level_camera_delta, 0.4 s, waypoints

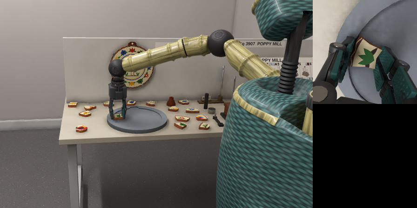R -162 672 1567, 0 100 0, 97 0 23, 43. Base. Camera 711, 1 36 93, 100 -4 0

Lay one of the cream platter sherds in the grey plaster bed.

R500500500500500500515 B500500500
